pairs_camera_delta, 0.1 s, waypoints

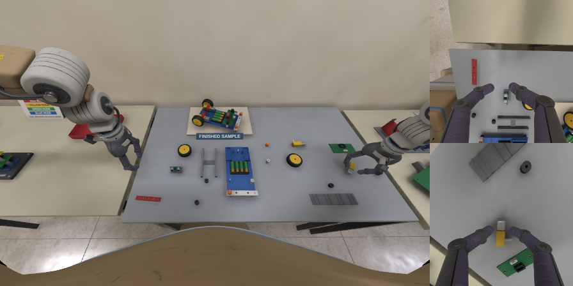R 564 101 587, 0 58 81, -76 -53 38, 28, tips 0 -22 146, 0 22 146. L -268 59 506, 0 58 82, -7 -82 57, 26, tips 0 22 146, 0 -21 147. Base. Head 0 54. Camera 1381, 0 -58 -81

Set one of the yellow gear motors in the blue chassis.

R: position x=+1 y=+13 z=+19 rotation rx=+0.0 ry=-0.1 rz=-0.2 grip=-1 thumb thumb_x=+0 thumb_y=-1 thumb_z=+0 index index_x=+0 index_y=+0 index_z=+0 | L: position x=+0 y=+0 z=+0 rotation rx=+0.0 ry=+0.1 rz=-0.1 grip=-1 thumb thumb_x=+0 thumb_y=+0 thumb_z=+1 index index_x=+0 index_y=+0 index_z=+0 | head pan=+0.1 tilt=+0.0
